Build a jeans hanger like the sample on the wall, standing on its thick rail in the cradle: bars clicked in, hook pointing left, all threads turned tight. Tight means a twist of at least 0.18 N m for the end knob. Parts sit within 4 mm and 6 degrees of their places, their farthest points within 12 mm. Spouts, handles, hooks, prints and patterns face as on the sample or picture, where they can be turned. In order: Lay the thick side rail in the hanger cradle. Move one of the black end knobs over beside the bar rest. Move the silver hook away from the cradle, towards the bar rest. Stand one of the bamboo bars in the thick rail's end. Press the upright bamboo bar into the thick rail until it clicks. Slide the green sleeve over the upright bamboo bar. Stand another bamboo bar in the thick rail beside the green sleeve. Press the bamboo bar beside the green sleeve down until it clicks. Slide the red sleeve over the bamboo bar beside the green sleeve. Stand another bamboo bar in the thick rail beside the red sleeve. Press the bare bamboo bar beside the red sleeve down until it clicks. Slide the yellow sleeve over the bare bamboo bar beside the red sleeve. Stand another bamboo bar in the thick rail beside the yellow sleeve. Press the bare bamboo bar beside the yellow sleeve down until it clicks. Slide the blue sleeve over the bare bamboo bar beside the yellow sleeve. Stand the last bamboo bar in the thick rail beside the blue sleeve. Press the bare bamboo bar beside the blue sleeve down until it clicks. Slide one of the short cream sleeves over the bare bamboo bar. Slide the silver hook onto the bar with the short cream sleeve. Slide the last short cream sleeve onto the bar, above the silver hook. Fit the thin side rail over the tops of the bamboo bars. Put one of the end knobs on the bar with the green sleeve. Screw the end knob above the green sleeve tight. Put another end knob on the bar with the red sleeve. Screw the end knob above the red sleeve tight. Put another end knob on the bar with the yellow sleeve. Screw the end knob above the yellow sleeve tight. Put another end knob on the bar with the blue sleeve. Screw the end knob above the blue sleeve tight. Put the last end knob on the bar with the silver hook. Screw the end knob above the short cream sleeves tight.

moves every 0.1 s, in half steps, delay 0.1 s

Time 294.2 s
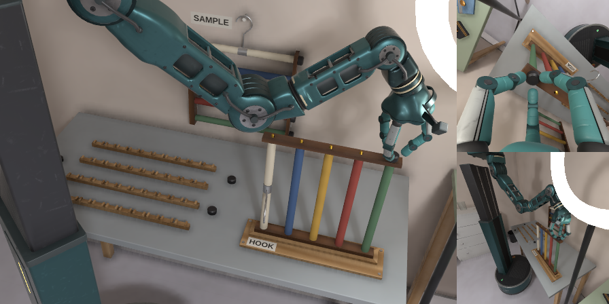C540 R592670459500600500401500512026t500478652i519511652m482511652e515640455

hold
R500508500t500502500i498499500m502499500
R500512500t500504500i496498500m504498500
R500512500
R500504500500508500500t500501500i496498500m504498500
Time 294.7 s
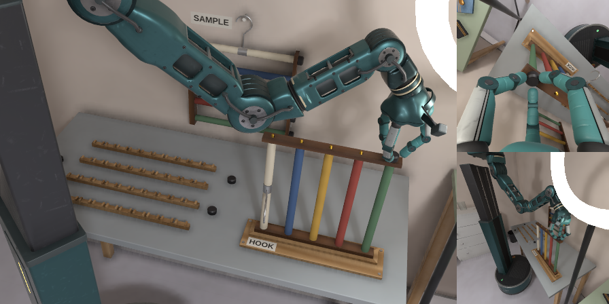C540 R592672459500600501401500512023t500480652i517510652m483510652e515640454

R498502501501544502500t500501500i497498499m503498499
R498504501501582502500t500505498i493496496m507496496
R501504502499606503500
R501504502499612503500t500507497i494496497
R499504503498612501500t500506498m505497498
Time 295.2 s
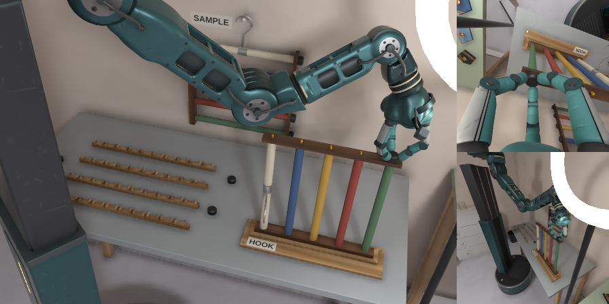C540 R592672459500600501417499556018t500481652i515509652m486508652e517637458

R498504501498612501500
R498504501499612503500
R500502500499606503500
R497502499499568503500
R497502499499528503500
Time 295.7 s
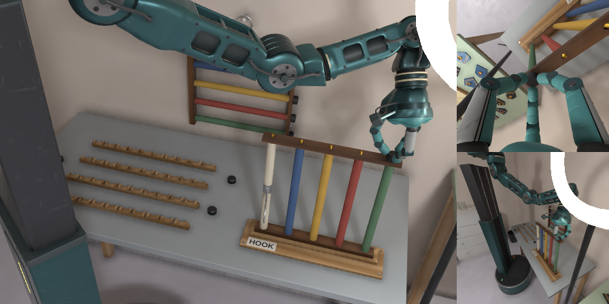C540 R593672459501600501507499600018t500482652i514508651m486508652e530618463

hold
hold
R498492501t500504498i497497498m503497498
R498484501500494500500t500501500i499499500m501499500
R499486503500456500500t500499500i502501500m499500500
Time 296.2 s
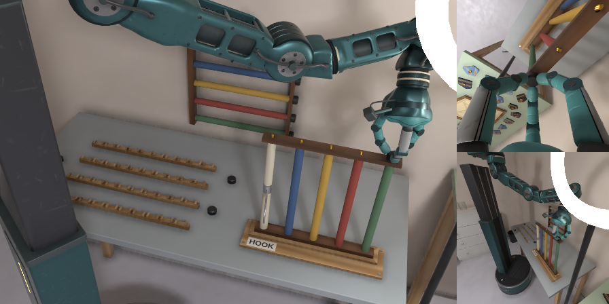C540 R592671459500600500512500599016t500483652i513508651m486508652e530617463

R499494503500416500500t500495501i505503501m495503501
R498500501500394500500t500495501i505503501m495503501
R499498498502390499500m496502501
R498500496500388500500i502501501
R499500498499388498500
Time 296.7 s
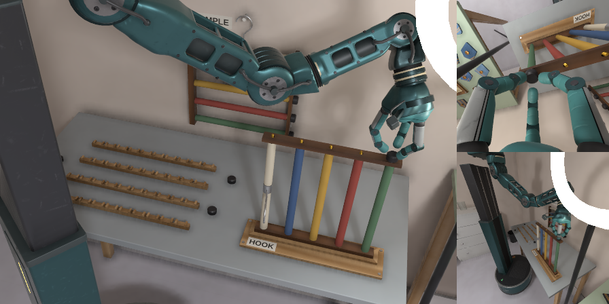C540 R592669460499600501439499579024t500479652i517510652m483510652e520634460

R499504498499388498500
R501506497502396499500
R502506499502434499500
R500502500502474499500
hold
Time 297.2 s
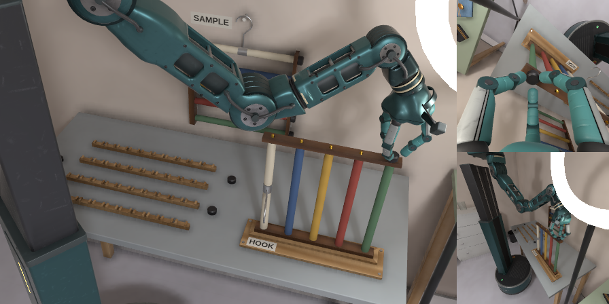C540 R593670459500600501401500514026t500479652i518510652m482510652e515639455

R500502500500500500500
R500500500
R499502498t500503500i498499500m502499500
R497506499t500505500i496498500m504498500
R500512500t500505500m504498500
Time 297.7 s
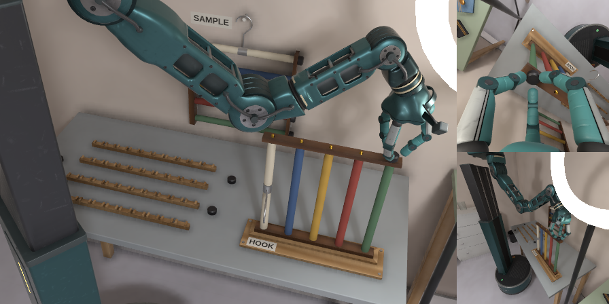C540 R592670459500600501401500512025t500479652i518510652m482510652e515640454

R500510500t500505500i496498500m504497500
R498506501498508501500t500501500i499500500m501500500
R498506501499544503500t500505497i493496496m507496496
R499508503501584502500
R499506503501606502500
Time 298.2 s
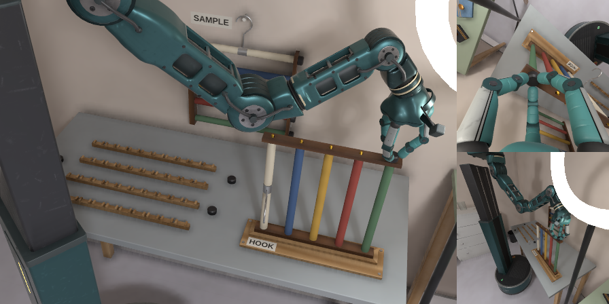C540 R592672459500600501405500531016t500484652i514508652m487508652e516639457

R499506503499612503500i495497498m505497498
R499506503499612503500
R498504501499612503500
R498504501499612503500
R498504501499606503500
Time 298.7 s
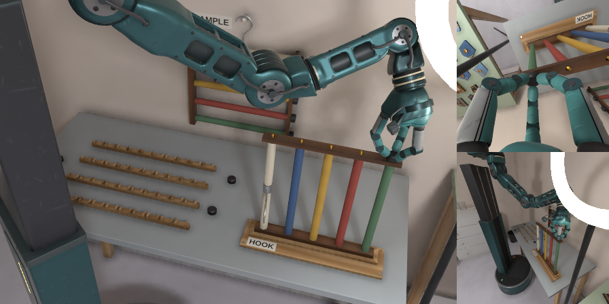C540 R593672459500600502472499596015t500484652i514508652m487508652e526625463

R497504499496570502500
R497504499496530502500
hold
hold
R498494501t500504499i496497498m504498498
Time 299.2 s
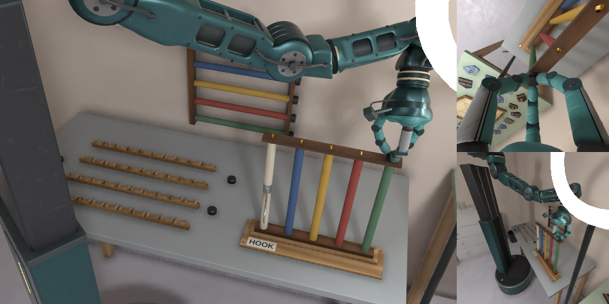C540 R593672459500600500512500599015t500484652i514508652m487508652e530617463

R498486501501494502500t500501499i499499499m501499499
R498486501502458499500t500499500i501501500m499500500
R498494501502416499500t500494501i505503501m495503501
R496500500500394500500t500494501i506503501m494503501
R498498501500388500500
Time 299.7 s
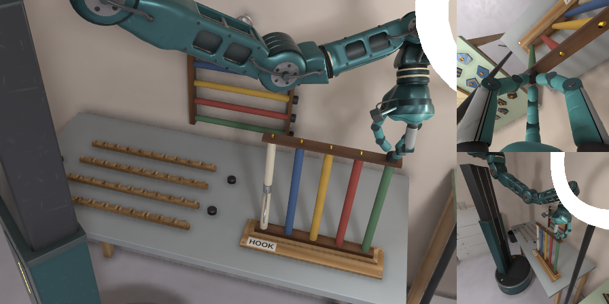C540 R593670460500600501483499599016t500483651i514508651m486508652e526624463

R499500498499388498500
R501502497499388498500i501501501
R501504497500390500500
R501506497502398499500m499500500
R500506500501434497500
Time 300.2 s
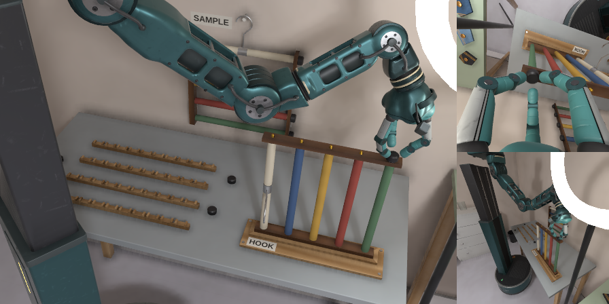C540 R592670460499600500409499541025t500479652i519511652m482510652e517638457

R500502500501472497500
R500500500500494500500t500499501
hold
hold
R498508501t500503500i497498500m502499501
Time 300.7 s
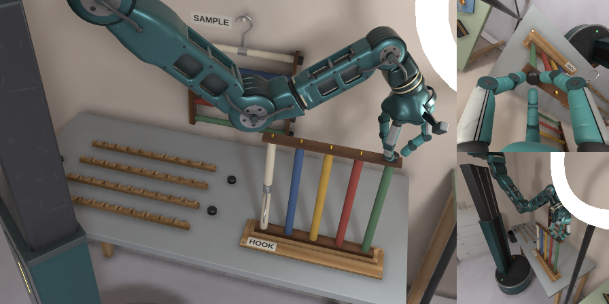C540 R593670459500600501401500512027t500478653i519511653m482511652e515640454

R497512499t500506500i495497500m504498501
R497512499t500506500m504498500
R500504500500510500500t500501500i499500500m505497500
R498504501501544502500t500504498i496498498m504498498
R499504503501582502500t500508497i491495496m508495496
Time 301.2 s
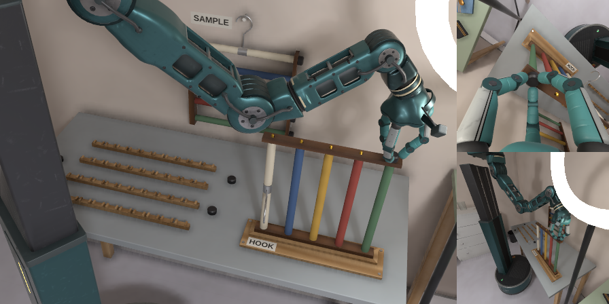C540 R592672459500600501401500517020t500481653i516509653m485509653e515640455

R499504503499606503500t500508497i491495496m507496496
R499504503499612503500
R499506503499614503500
R498504501498614501500
R498504501498612501500
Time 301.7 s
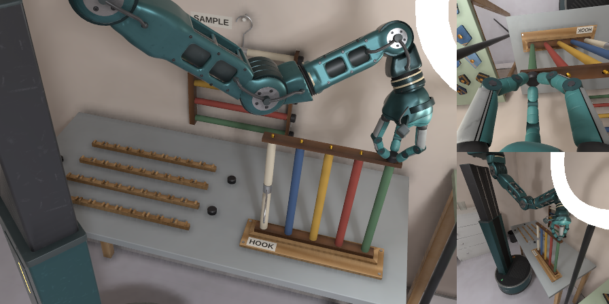C540 R593672459500600502454499589017t500483653i515508653m486508652e523629462

R498504501499606503500
R497504499499570503500
hold
hold
hold
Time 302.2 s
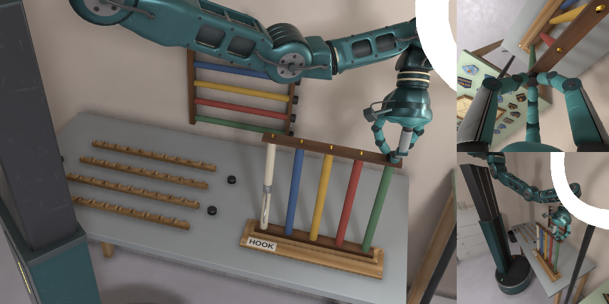C540 R593672459501600501512499599017t500483653i514508652m486508652e530617463

R498494501t500504498i496497498m503498498
R498486501501494502500t500501500i499500500m501500500
R499486503500458500500t500499500i502501500m499500500
R499492503500418500500t500495501i505503501m496502501
R498498501500394500500t500494500i506503500m495503500
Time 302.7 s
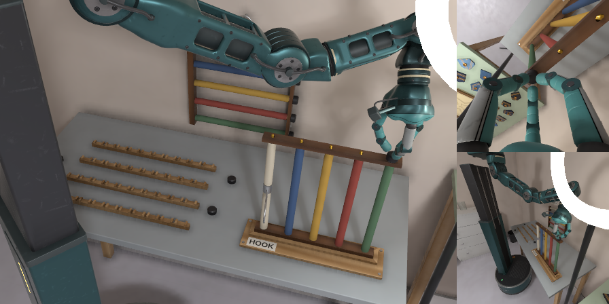C540 R593670460500600501493499600016t500483652i514508652m486508652e529620463

R499498498499388498500i504502500m496502500
R498500496499388498500
R499502498499388498500
R500504500502390499500
R499508498502396499500
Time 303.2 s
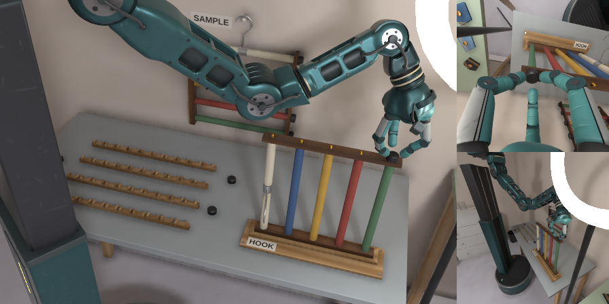C540 R592670460499600501409499541026t500478652i519511652m482510652e516638457

R501506497499432498500
hold
R500500500500496500500
hold
Rt500503500i498499500m502499500
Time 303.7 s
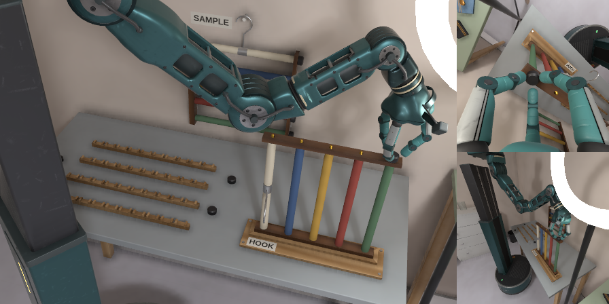C540 R592671459500600500401500512026t500478652i519511652m482510652e515640454

R500506500t500505500i496498500m504498500
R500512500
R498512501t500505500i496498500m504498500
R498506501500508500500t500499500i499499500m501499500
R498506501501544502500t500504498i494497497m506497497
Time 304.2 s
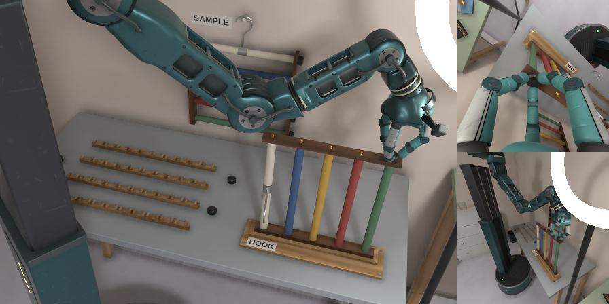C540 R593672459500600500401500513018t500483653i515509653m485509653e515640454

R498506501501584502500t500505497i493496496m506496496
R499504503499606503500i494497497m506497497
R499504503499612503500
R499504503499614503500
R498504501498614501500
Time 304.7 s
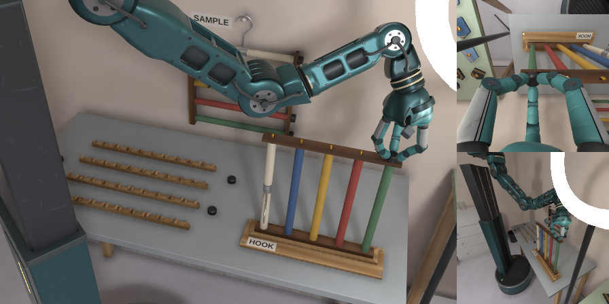C540 R593672459500600501445499584016t500483652i514508652m486508652e521632461

R498504501498612501500
R498504501498606501500
R497502499499570503500
R497502499499530503500
hold
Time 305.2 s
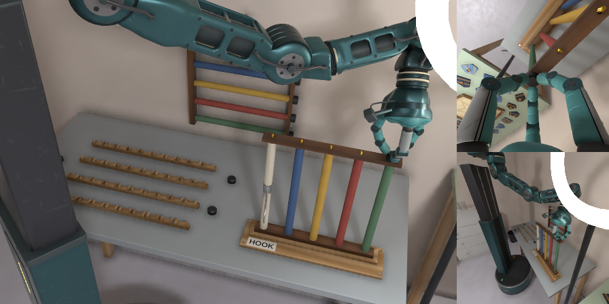C540 R593672459500600501512499599016t500484652i514508652m486508652e530617463

hold
R498492501t500503499i496497498m504497498
R498484501500492500500t500501500i499499500m501499500
R501486502500456500500t500499500i501501500m499500500
R499494503500416500500t500495501i506503501m494503501
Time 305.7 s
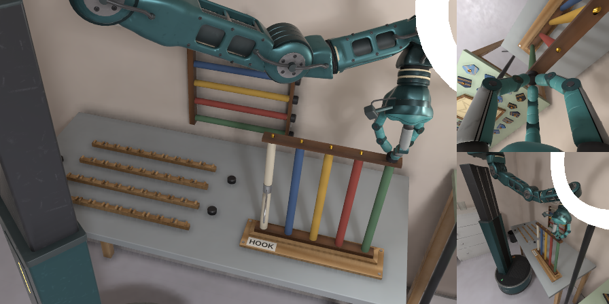C540 R593670459500600501501499600013t500485651i513507651m487507651e529620463

R498498501500394500500t500495501
R497500499502390499500t500496501i504502501m496502501
R498500496500388500500
R499502498499388498500
R502504499501388497500
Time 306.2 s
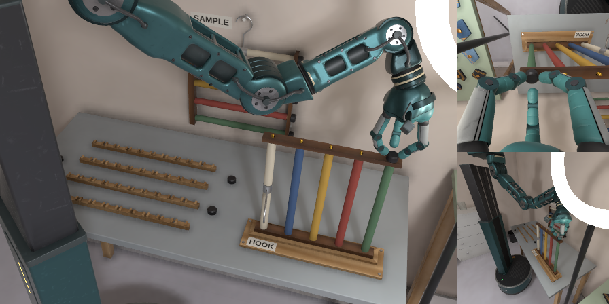C540 R592670460499600501424499565025t500479652i518510652m482510652e520634460

R501506497501398497500
R501504497499434498500
R499502498500474500500
hold
R498502501
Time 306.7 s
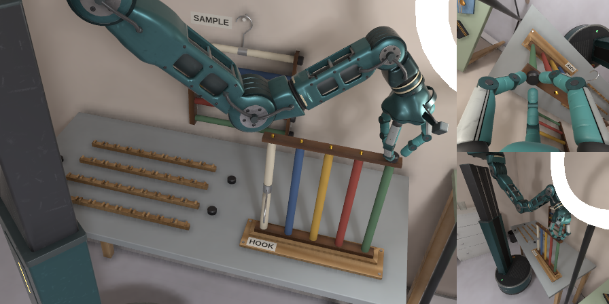C540 R593670459500600501401500512025t500479653i518510652m482510652e515640454

R498502501500500500500
R500500500
R500502500t500505500i496498500m504498500
R500510500
R498514501t500505500i496498500m504497500
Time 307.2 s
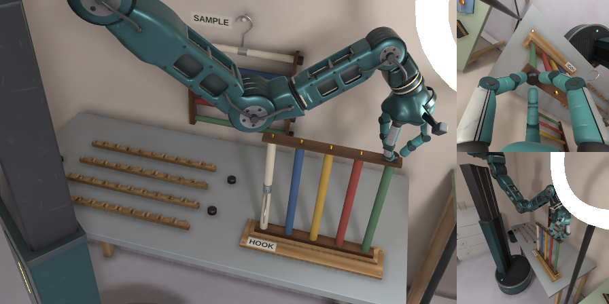C540 R593671459500600501401500512021t500482653i516509652m484509653e515640454

Rt500503500i496498500m505497500
R498506501501524502500t500503498i496498498m504498498
R498506501501566502500t500506497i493496496m507496496
R499506503499598503500
R499506503499610503500i495497497
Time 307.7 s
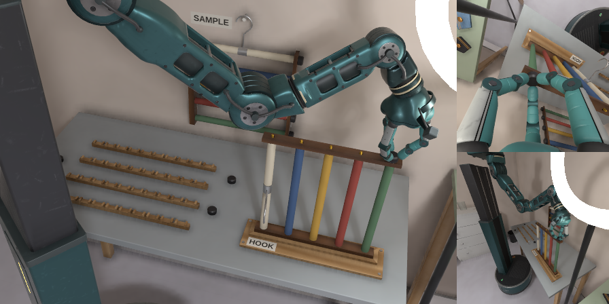C540 R592672459500600501412500548015t500484652i514508652m486508652e516638458

R499506503499612503500
R498506501499612503500
R498504501499614503500
R498506501499614503500
R498504501496590502500
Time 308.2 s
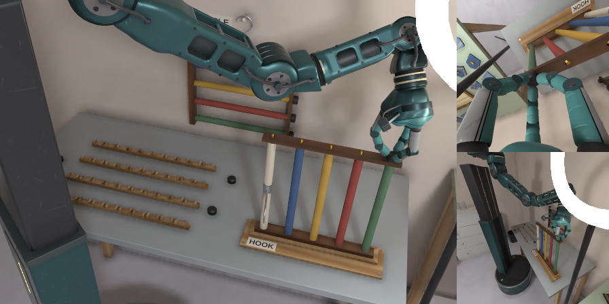C540 R593672459500600502482498598015t500484652i514508651m486508652e524627462

R496504500496548502500
hold
R498504501501502502500
hold
hold
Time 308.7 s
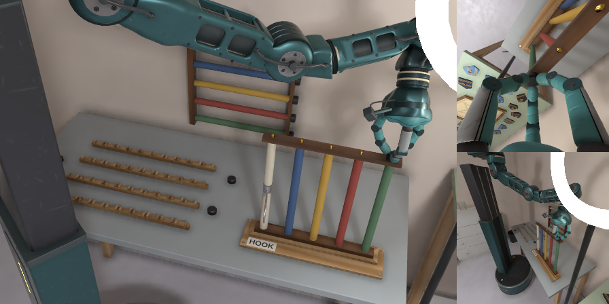C540 R593672459500600500512500599015t500484652i514508651m486508652e530617463

hold
R496494502t500502499i498498499m503498498
R498486501500492500500t500501500i499500500m501500500
R499486503500456500500t500499500i502501500m499501500
R501492502502416499500t500495501i504503501m495503501
R497498499500394500500t500494501i505503501m495503501
